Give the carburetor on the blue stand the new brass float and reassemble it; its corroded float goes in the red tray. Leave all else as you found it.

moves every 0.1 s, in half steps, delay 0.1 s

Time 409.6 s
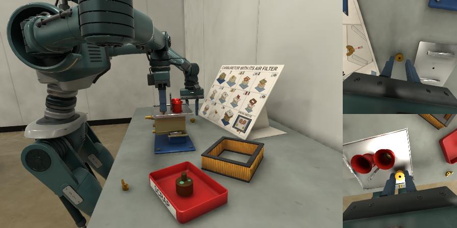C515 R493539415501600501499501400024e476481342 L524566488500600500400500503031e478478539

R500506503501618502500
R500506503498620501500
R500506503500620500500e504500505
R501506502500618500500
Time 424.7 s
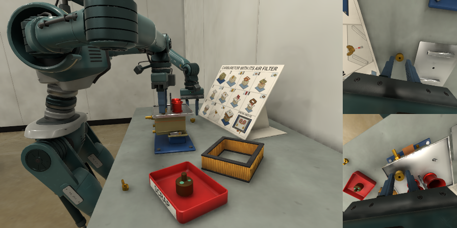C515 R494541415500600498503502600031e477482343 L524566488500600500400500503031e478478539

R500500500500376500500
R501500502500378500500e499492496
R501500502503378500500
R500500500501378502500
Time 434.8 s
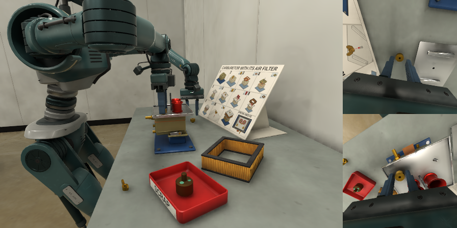C515 R493541415501600499513501599032e476484343 L524566488500600500400500503031e478479539

R500500500500456500500
R500500500500518500500
R500500500498552501500e503498503
R500500500498560501500
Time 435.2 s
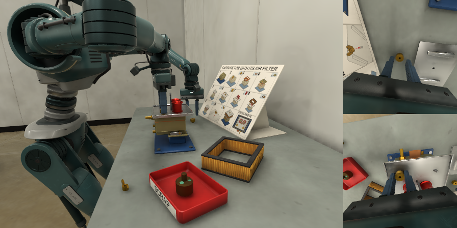C515 R493541415501600499492501600024e476484343 L524566488500600500400500503031e478478539

R498500501500560500490
R497500500500562500500
R500500500500498500500
hold
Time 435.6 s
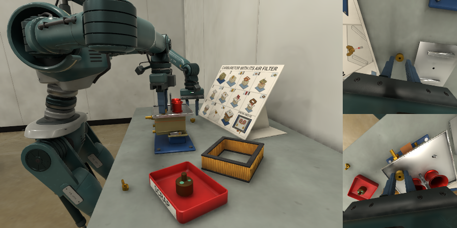C515 R493541415500600499529501596023e476484343 L524566488500600500400500503031e478478539

hold
hold
hold
R500498500500496500510 L500512500
R500498500500498500509 L500524500
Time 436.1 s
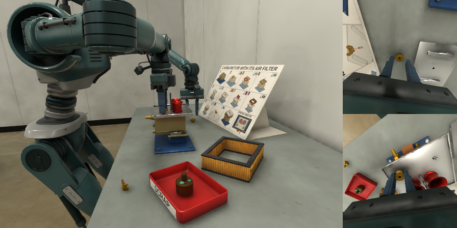C515 R493541415500600499518501598022e476484343 L524566488500600500400500503031e478478539

R500498500 L500532500
L500530500500500500486
L500522500
R500496500 L500510500
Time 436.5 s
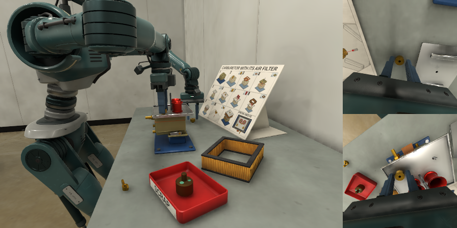C515 R493541415500600499518501598031e476484343 L524571488500600500400500503031e479482538

R500478500 L500504500
R502458499
R510444490
R519444479500492500495 L500504500500500500490
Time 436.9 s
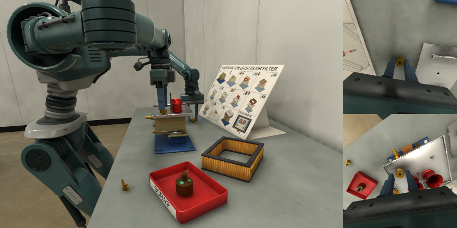C515 R493536415500600499518501598031e476482343 L524572488500600500400500503024e479482537

R526466468500460500500
R531494462500422500500 L500502500
R540518451500400500500e476506473 L499486498
R548532442500396500500e472508472 L496466495
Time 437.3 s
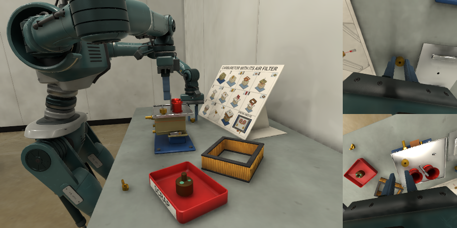C515 R498529409501600499489501599026e473480339 L524572488500600500400500503024e479482537

R553540436500392500500e472508472 L488446482500506500500
R555542434500392500500 L475440466500510500500
R556540433503390500500 L464436449500516500500
R555540434503392500500 L458436439501518502500
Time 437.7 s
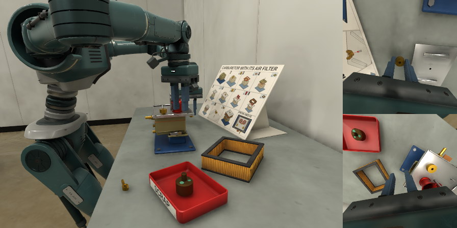C515 R510538394500600500418500557026e466483333 L520561483500600500400500508024e478475538

R554542433502390499500 L456436433501520502500
R554542433499390498500 L453436433500520500500
R555540434499392498500 L454436434500518500500
R553540436500392500500e503506503 L454436434500518500500
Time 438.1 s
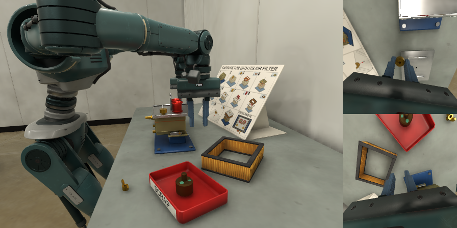C515 R522546380500600500402500482026e465486332 L511547469500600500403500522024e480467532

R549538439500394500500e509504508 L454440431501520502500
R544536446500400500500 L452442428500522503500
R531536465500434500500 L448448424498520501500
R518534480502472499500 L446454425500518500500
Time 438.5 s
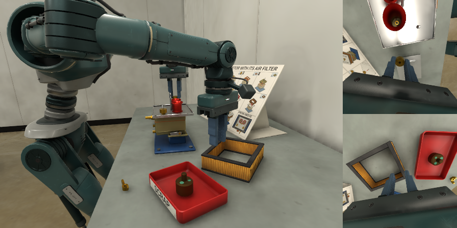C515 R532554368499600500438499422026e467487334 L501535455499600500407499536024e481460523

R506524492 L450464430500518500500
R502512496 L457474437500518500500
L473492458
R500502500 L486508480498504501500
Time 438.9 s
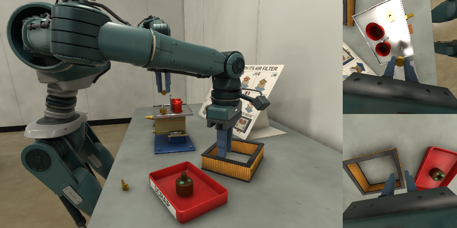C515 R533559366499600501442500418026e467489334 L491528441500600500412500548024e481457512

L495514494
L497510497
L500506497
L500504500
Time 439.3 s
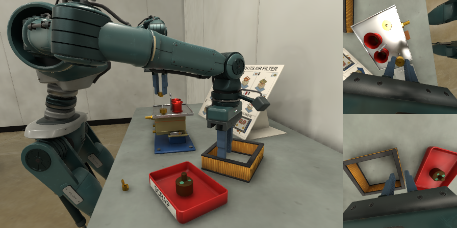C515 R533559366499600501442500418026e467489334 L490530439499600500412500548024e482458512

L500502500
hold
hold
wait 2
L503516503
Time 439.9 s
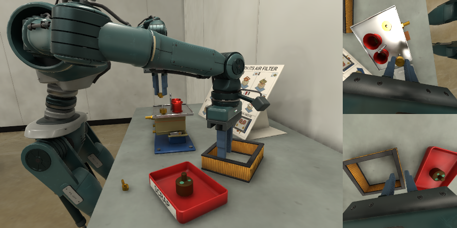C515 R533559366499600501442500418026e467489334 L490530439499600500412500548024e482458512

L504530505
L503538503
L500534500
L500530500
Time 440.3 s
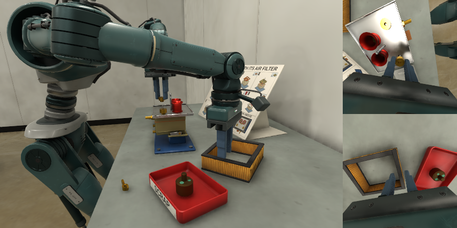C515 R533559366499600501442500418026e467489334 L491536439499600500412500548024e483461511

L500522500
L500512500
hold
hold
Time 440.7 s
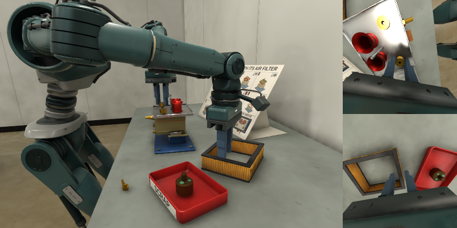C515 R533559366499600501442500418026e467489334 L491540439499600500412500548024e483463511

L500504500500546500500
L500504500499594498500
L500504500499616498500e501508502
L500504500500616500500
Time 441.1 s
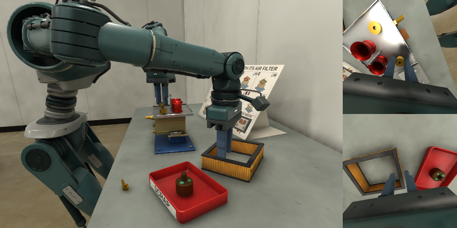C515 R533559366500600501442500418026e467489334 L491540439499600500432500573024e484465511

L500504500500618500500
L500504500499618498500
L502504499499620498500
L502504499499620498500
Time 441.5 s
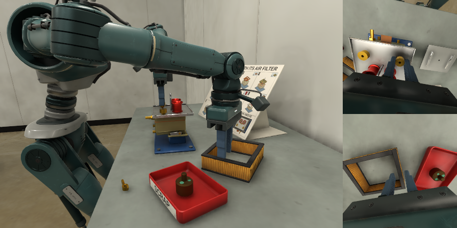C515 R533559366499600501442500418026e467489334 L491540439499600500508500600024e484466512

L502504499500618500500
L500504497500618500500
L500504497499618498500
L500504497499618498500
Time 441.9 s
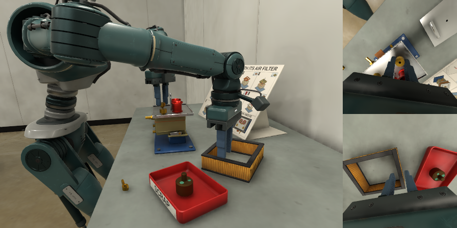C515 R533559366500600501442500418026e467489334 L491540440499600501586500551024e484470512

L500504497499618498500
L500504497499616498500
L500504497499618498500e500500500
L500502497499618498500
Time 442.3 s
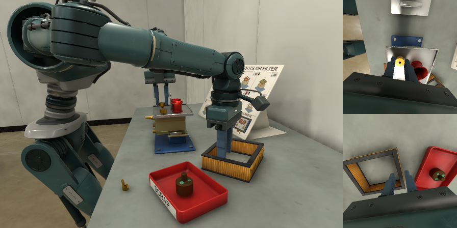C515 R533559366500600501442500418026e467489334 L491540440500600501596500471024e485471513

L500502497499618498500
L500502497499620498500
L499502498499618498500
L497502497499616498500
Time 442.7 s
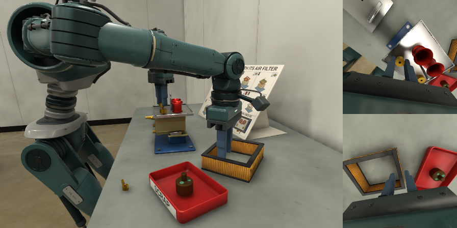C515 R533559366499600501442500418026e467489334 L491540440500600501551500414024e485472513

L497502497499618498500
L499502498499618498500
L499502498500620500500
L499502498500620500500
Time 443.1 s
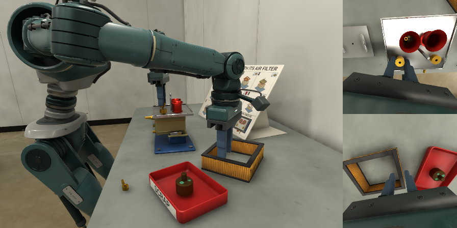C515 R533559366499600501442500418026e467489334 L491540439501600500471500404024e485474513

L499502498500618500500
L499502498500610500500
L499502498500572500500
L499502498500528500500
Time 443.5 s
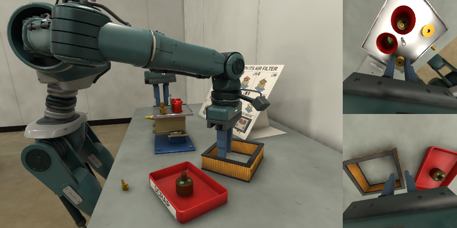C515 R533559366499600501442500418026e467489334 L491540439500600499410500457024e485475514

hold
hold
L499502498500452500510e500494500
L499502498500404500507
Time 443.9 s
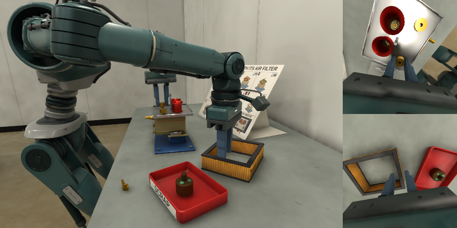C515 R533559366499600501442500418026e467489334 L491540439500600499405500468024e485476514

L499502498500380500500
L500502500500380500500
L500500500498378501500e499488498
L500500500498378501500
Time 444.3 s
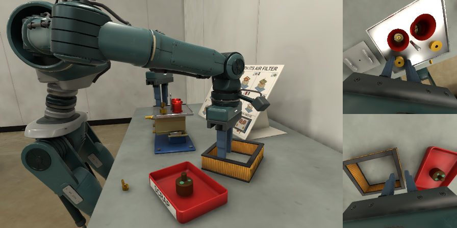C515 R533559366499600501442500418026e467488334 L491541439501600500453500412031e485475513

L500498500500380500500
L500500500500380500500
L501500502500378500500
L500500500498378501500
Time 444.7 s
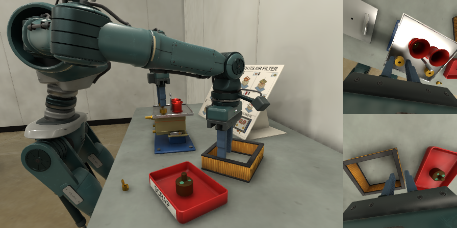C515 R533559366500600501442500418026e467489334 L491541439501600501548500412031e485472513

L500500500498378501500
L500500500500380500500
L500500500500380500500
L500500500498378501500
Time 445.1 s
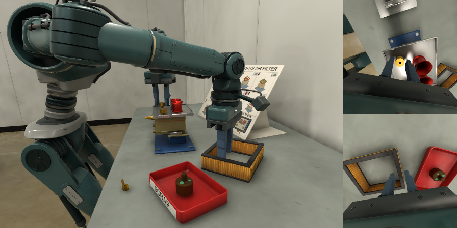C515 R533559366499600501442500418026e467489334 L491541439501600501595500470031e485472512

L500500500498376501500
L500500500501378502500e499488498
L500500500501378502500
L500500500500378500500
